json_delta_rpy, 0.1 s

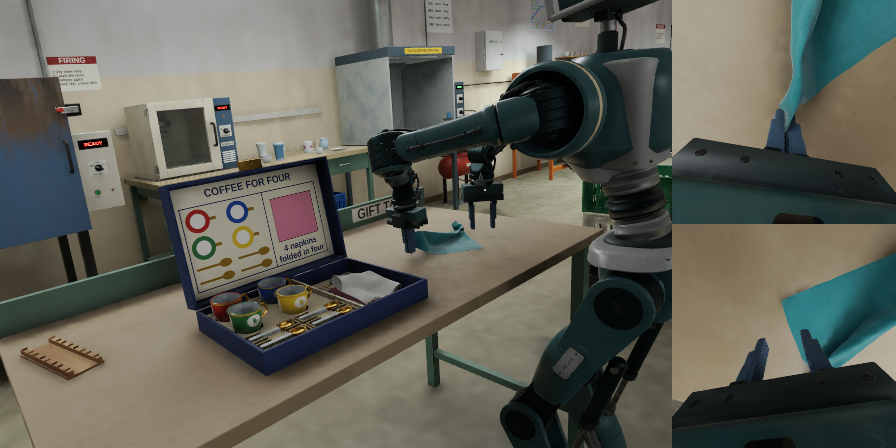R 384 -90 64, 1 0 -100, 74 68 0, 46. L 494 111 28, 1 -10 -100, -100 -2 -1, 2. Base. Camera -374 1139 449, 73 -64 -24, -67 -73 -10

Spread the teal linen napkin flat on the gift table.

{"right": {"position": {"x": -3.1, "y": 2.3, "z": -2.2}, "rotation": {"roll": -0.1, "pitch": 0.0, "yaw": 1.4}}, "left": {"grip": 0.04}}
